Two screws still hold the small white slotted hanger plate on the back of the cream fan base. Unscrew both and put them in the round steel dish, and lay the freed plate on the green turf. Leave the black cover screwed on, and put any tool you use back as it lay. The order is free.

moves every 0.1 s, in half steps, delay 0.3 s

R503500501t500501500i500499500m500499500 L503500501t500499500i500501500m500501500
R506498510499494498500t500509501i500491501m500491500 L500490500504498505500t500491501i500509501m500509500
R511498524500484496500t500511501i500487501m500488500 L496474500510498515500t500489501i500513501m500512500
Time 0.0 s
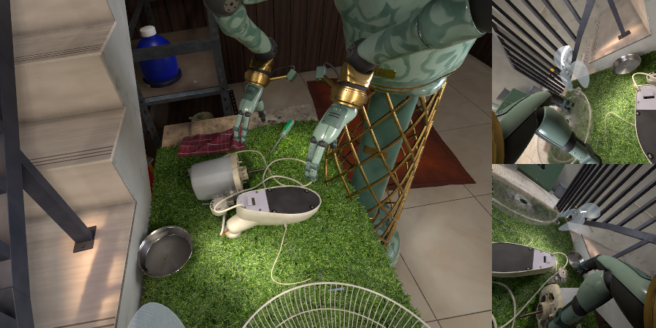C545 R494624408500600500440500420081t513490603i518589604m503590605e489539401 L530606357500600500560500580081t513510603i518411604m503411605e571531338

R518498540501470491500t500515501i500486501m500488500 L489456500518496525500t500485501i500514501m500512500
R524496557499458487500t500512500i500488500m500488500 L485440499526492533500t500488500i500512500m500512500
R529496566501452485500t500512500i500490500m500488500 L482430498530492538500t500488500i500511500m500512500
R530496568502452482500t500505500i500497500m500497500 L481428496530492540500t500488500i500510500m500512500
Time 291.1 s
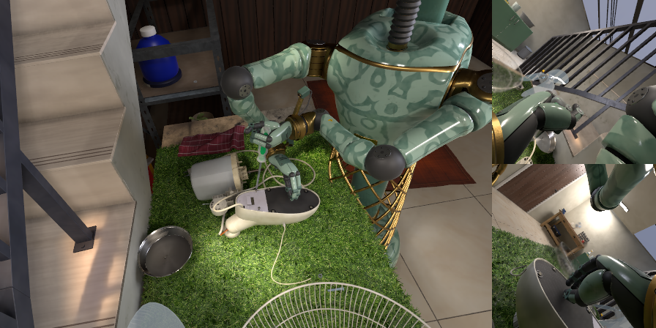C545 R518661379506586449542452423005t512532604i518550605m504550605e489586401 L490610389403487520521495598000t530443588i515469552m504469550e561612356

Rt501476502 L492500495
L497496497
L503492501
Rt500476503 L504486500
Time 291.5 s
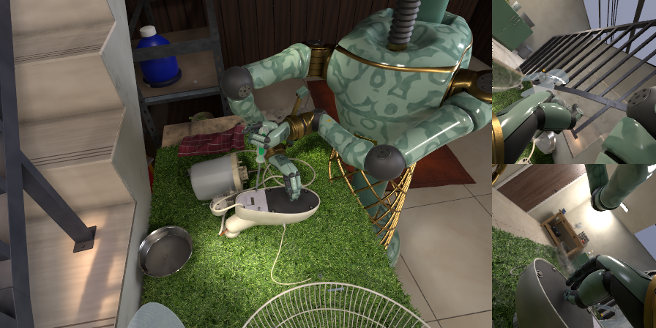C545 R518661379507586449542452423006t513532603i518550605m504550605e489586401 L489609387403487520521494598000t530443588i515469552m504469550e561611356

Rt500475503 L506484498
R501506502 L511478489501502502500
R501500504 L512470480503504501500
R502490506t500477503 L516470464509510501500
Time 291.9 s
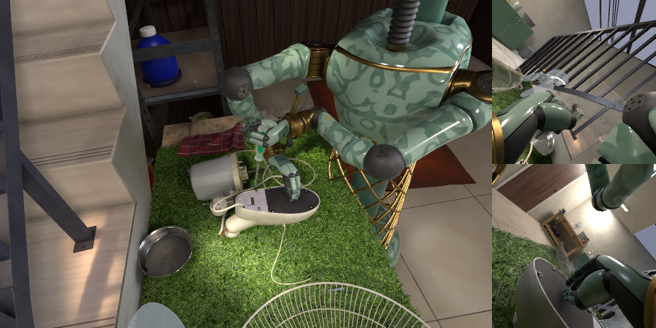C545 R518661378507586449541452423006t513531603i518550605m504550605e489586401 L489607387403486519520494598000t530443588i515469552m504469550e561610356

R503480507t500480503 L521476449513518501500
R505472509t499486502 L524482435518524502500
R505468509t499499501 L523484425523530500500e585516420
R507472508t499514499 L526488434520526503500e588544445
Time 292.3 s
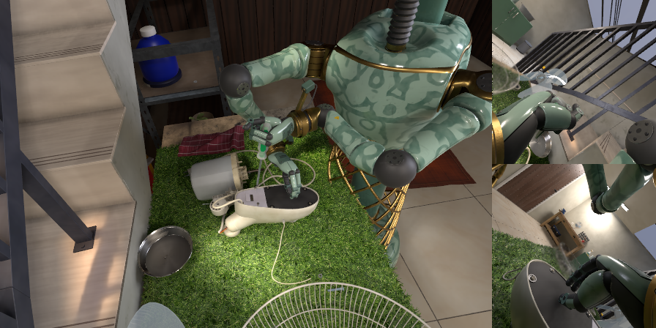C545 R518658380506586450541452423023t514515606i518550605m504550605e489583402 L492601379405485526528488595000t530443588i515469552m504469550e566607345

R507480506t500518498 L521496464510514505500e553536477
R504488505t500515498 L507500491e518514495
L501502502
Rt500504499
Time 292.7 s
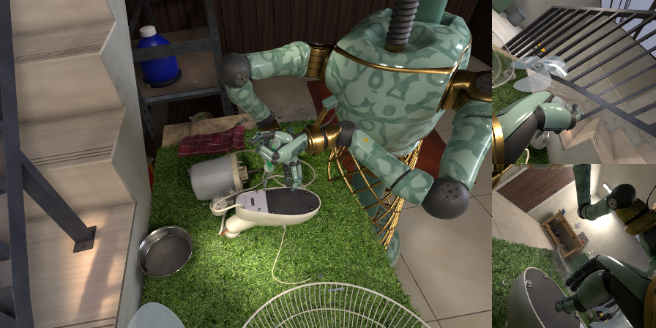C545 R519652381506586450542452423017t513520606i518550605m504550605e489577403 L496598366411479540545476586000t530443588i515469552m504469550e582612333

hold
hold
hold
R496490501500504489500t500494500i500507500m500507500
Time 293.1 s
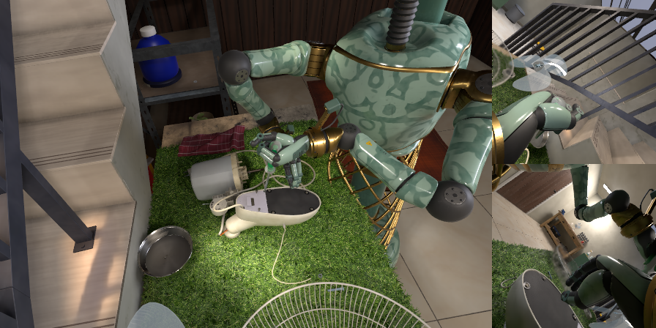C545 R519651381506586450542452423009t513528604i518550605m504550605e489577403 L496598367411479540545476586000t530443588i515469552m504469550e582613333

R488478502501508474500t500485500i500515500m500514500
R482468505500510461500t500483500i500517500m500514500
R478460504501514452500m500512500
R476456505502516448500
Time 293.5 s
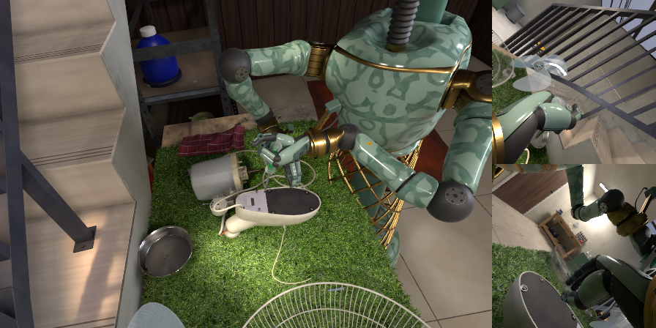C545 R518649381513586450534449421019t513524604i518555605m504556605e489574405 L496598367411479540545476586000t530443588i515469552m504469550e582613333

R476456505501514446500
R475458503501514446500
R477458500501516446500
R480458499501516446500
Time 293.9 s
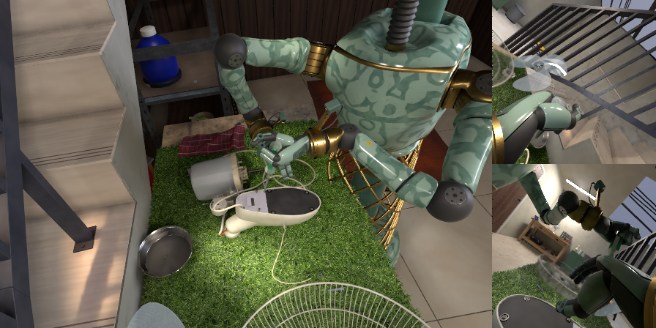C545 R513639382540575448504442419043t513511604i518567605m504567605e487569411 L496598367411479540545476586000t530443588i515469552m504469550e582613333

R480460497503516445500
R480462493501514446500
R480462488501516446500
R483462483501516446500
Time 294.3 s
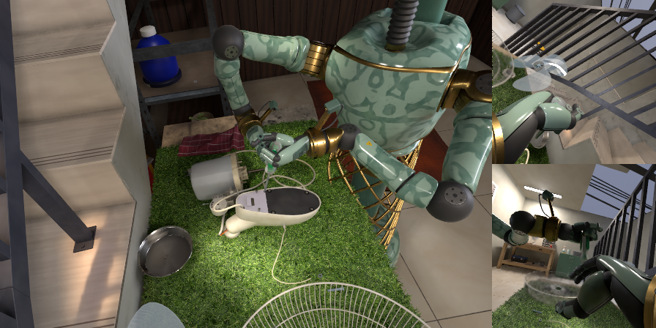C545 R508629382561555443471448420044t513511604i518567605m504567605e487567416 L496598367411479540545476586000t530443588i515469552m504469550e582613333

R484464480501516446500
R484464476501516446500
R486464473501516446500
R487466471501514446500
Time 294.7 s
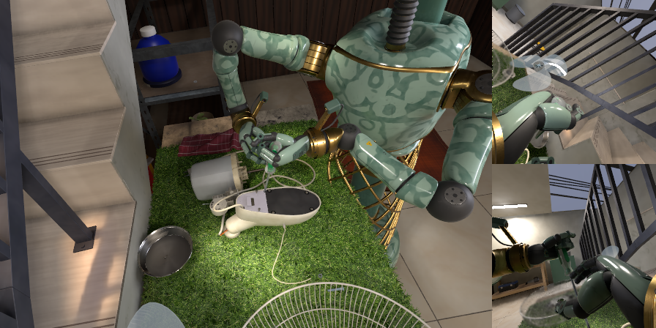C545 R504620378571528435444466425044t513511604i518567605m504567605e487566418 L496598367411479540545476586000t530443588i515469552m504469550e582613333

R487468473502514448500
R491474478501512457500
R496480484501508470500
R499490492501506485500
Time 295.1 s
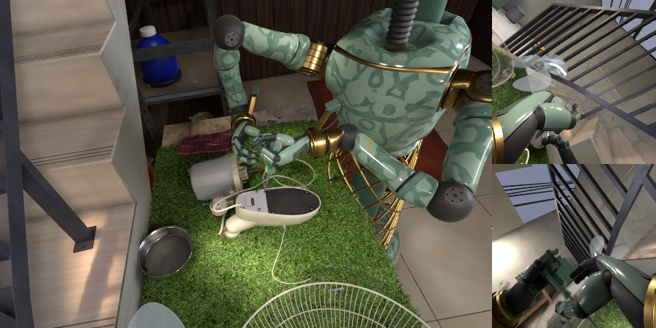C545 R500611372569499427427494432044t513511604i518567605m504567605e488563419 L496598367411479540545476586000t530443588i515469552m504469550e582613333

R501496497500502496500
hold
R503500501
R504500500t500504500i500497500m500497500
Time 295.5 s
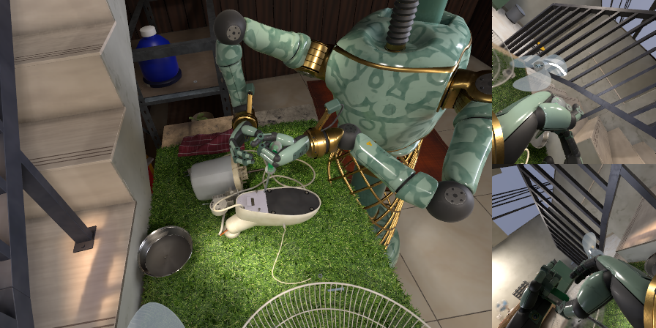C545 R499608369565489424424505435044t513511604i518567605m504567605e488562420 L496598367411479540545476586000t530443588i515469552m504469550e582613333

R509502496t500506500m500498500
R515506490t500503500m500497500
R521510481t500507500i500496500m500498500
R526512477498500501500t500499500i500500501m500499500
R524510480t500499500i500499500
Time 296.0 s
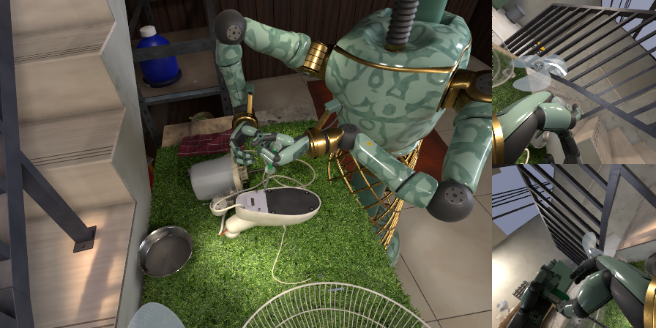C545 R500609368565489424424505435038t513514604i518565605m504566605e488562419 L496598367411479540545476586000t530443588i515469552m504469550e582613333

R518508487i500501500
R510504494
hold
hold
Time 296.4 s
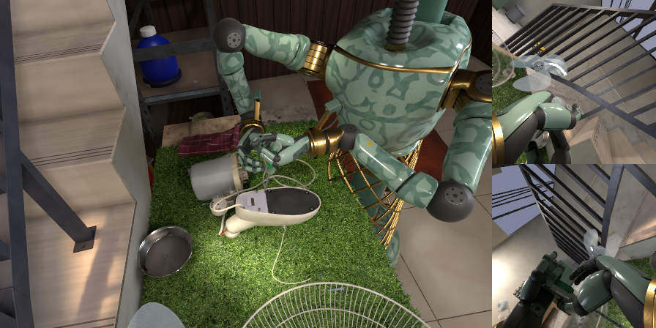C545 R504611364565489424424504435036t513515604i518564606m504564605e488566415 L496598367411479540545476586000t530443588i515469552m504469550e582613333

Rt500504500i500496500m500496500
Rt500505500i500495500m500495500
Ri500495500m500495500
Rt500504500i500495500m500495500
Rt500504500i500495500m500495500
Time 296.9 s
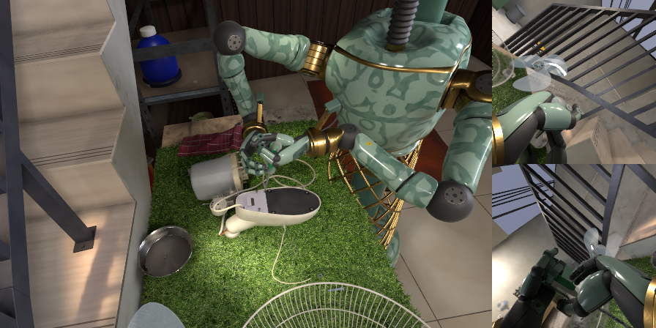C545 R505611363565489425424504435034t513516604i518563605m504563605e488566415 L496598367411479540545476586000t530443588i515469552m504469550e582613333

Ri500495500m500495500
Rt500504500i500495500m500495500
Rt500499500i500499500m500495500
Rt500503499i500497499m500499499
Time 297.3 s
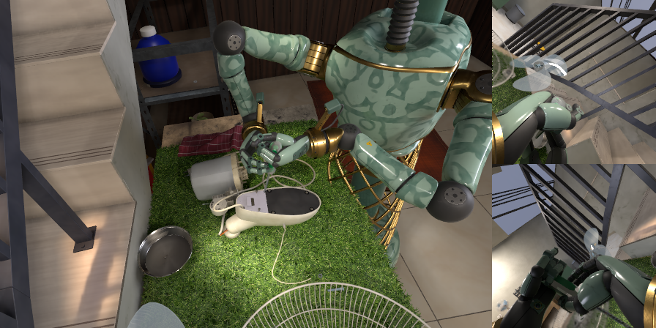C545 R505611363565489425424504435024t513521604i518557605m504556605e488566415 L496598367411479540545476586000t530443588i515469552m504469550e582613333

Rt501511497i500492497m500497498
Rt501519494i499488496m500496497
Rt502521494i499487496m500494498
Ri499487496m500494498
hold
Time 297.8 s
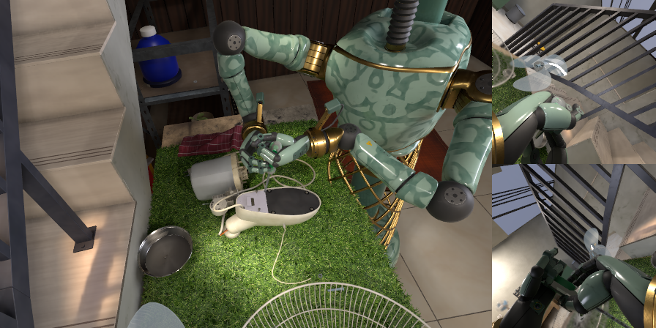C545 R505611363565489425424504435020t513521604i518554605m504554605e488566415 L496598367411479540545476586000t530443588i515469552m504469550e582613333

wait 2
Lt498498500i502498503m500498504
Lt498509509i502501519m500499514
Lt494533518i503488543m500489537
Lt487552516i504460552m499462549
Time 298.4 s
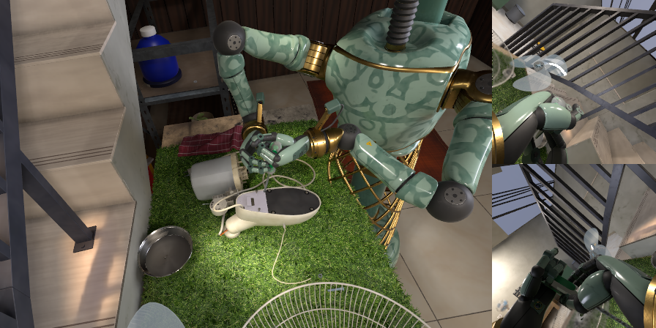C545 R505611363565489425424504435019t513523604i517555605m503554605e488566415 L496598367411479540545476586000t530443588i515469553m504469551e582613333

Lt488551508i503445538m499445540
Lt488541499i501450512m499451520
Lt492524497i499473498m499473504
Lm500488499
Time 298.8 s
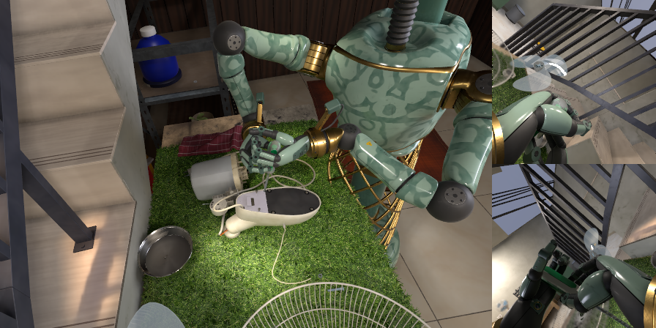C545 R505611363565489425424504435017t513524604i517554605m503553605e488566415 L496598367411479540545476586035t521487607i519438606m504440602e582613333

Li499496499
Lm500497500
Rt501517494i500486495
R495500504 L506494498501500502500
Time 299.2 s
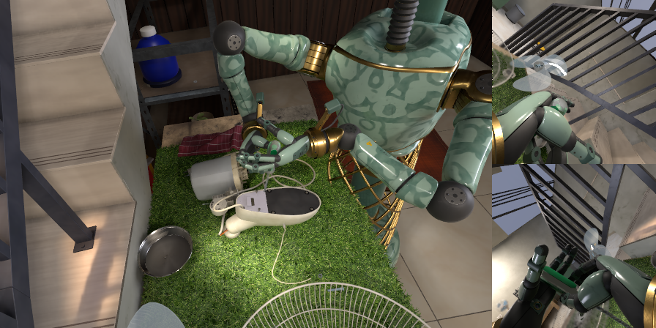C545 R505611363565489425424504435017t513524604i517554605m503553605e488566415 L496598367411479540545476586081t513510603i518411604m503411605e582613333

R488500507 L509492495500500504500
L507494497
hold
hold
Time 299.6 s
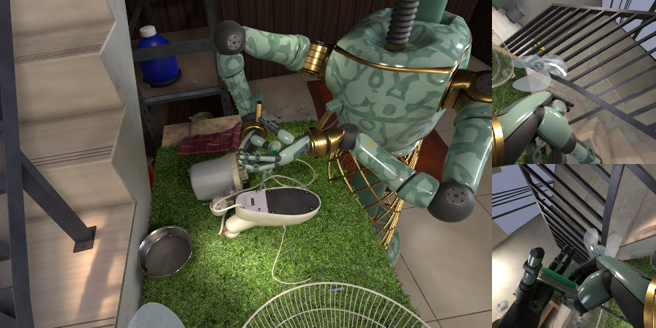C545 R503611364565489425424504435017t512525604i518554605m503553605e487566416 L497597366411477540545477586081t513511603i518411604m503410605e583612332

R482500513 L513490495500498504500e505490492
R464500529501500504500 L521480488499498509500e511478485
R467500549507496512500 L525476486500498511500e514472482
R480502565513494523500 L528476483500496511500e516474481
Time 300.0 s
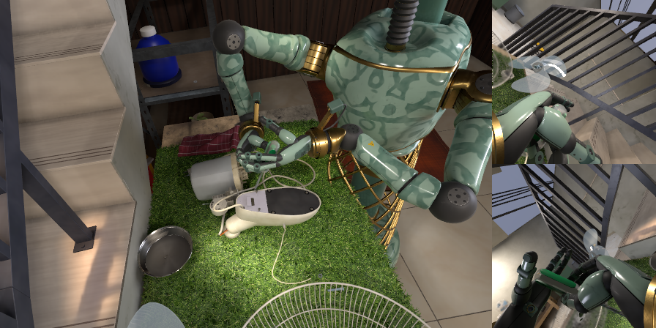C545 R501612365565489425424504435017t512525604i519554605m503553605e487565417 L498596365411476540545478587081t513511603i518411604m503410605e583612331

R501502581519492533500 L528486472501490508500e518482485
R518502592525490542500 L527498458503484507500e520484486
R526506597526486546500 L529504448504478509500e520482486
R529510598526482546500 L534502442506476510500e525490486
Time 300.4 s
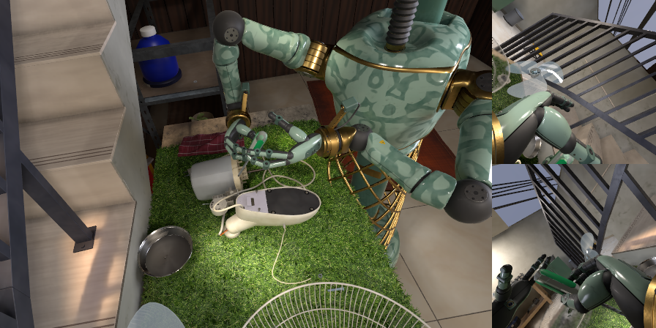C545 R496613379568507427427499432017t512525604i519554605m503553605e489560422 L503592361412470536543481588081t513511603i518411604m503410605e587606327

R531518597522476545500t504516494m501494497 L537502441506476510500
R533526592519470544500 L542502441504474511500
R532534588518464540500 L544504447504474511500
R532538584517460539500 L545502449504476511500
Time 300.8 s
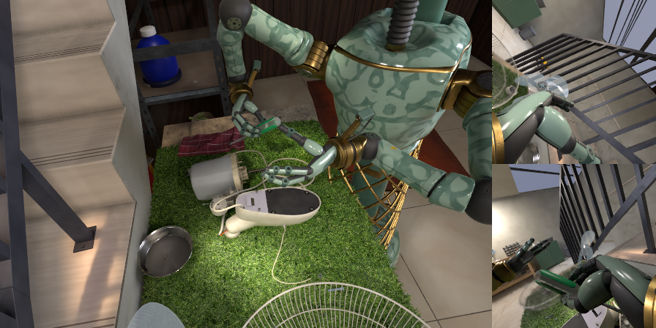C545 R502616401567544440438489422017t512525604i519554605m503553605e492555425 L510592347410462520529480594081t513511603i518411604m503410605e593604324

R533542580517458539500 L546500452502478512500
R532544578516456537500 L544500459502480512500
R533546580515456535500e491510523 L536500471502484510500e520516501
R531548580513454534500e491510527 L525500482502488506500
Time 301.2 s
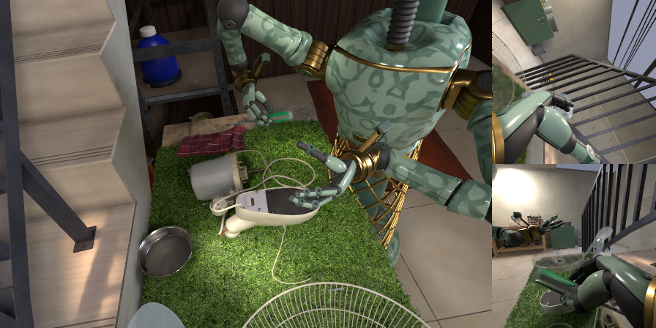C545 R508625420563570466466486407017t513524603i519554605m504552604e490557429 L519592335411454502513479597081t513511603i518411604m503410605e600606323

R527550577509450529500 L514500492501494504500
R524552574506446521500 L506500498
R523556571504444516500
R519556568500444511500
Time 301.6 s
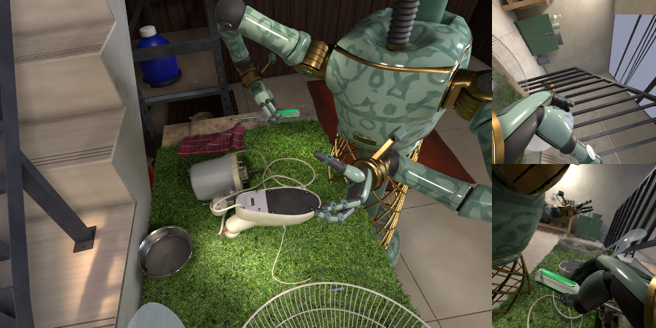C545 R514637439551586493502490401017t513524603i519554605m504552604e488560435 L525592330414450494506478597081t513511603i518411604m503410605e604608323

R516556564498442507500
R515556563499442503500e478556498
R515556563499442503500e476566483
R515556561499444503500e481566484
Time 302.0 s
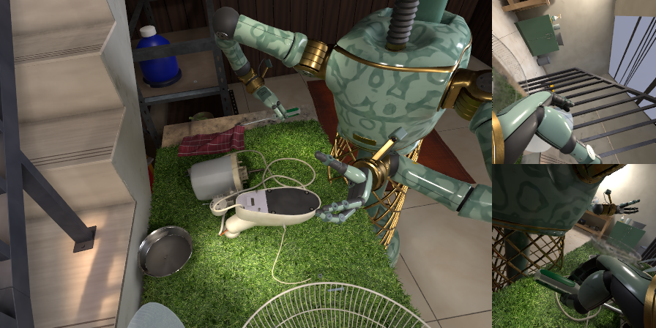C545 R518649454542590513544492410017t514524603i519554605m504552604e484569440 L525592330414450494506478597081t513511603i518411604m503410605e604608323

R516558558498446501500e486568486
R514558554498450501500e491572488
R511556541499464503500e496564489 Le496502501
R507552525499478503500e501560491
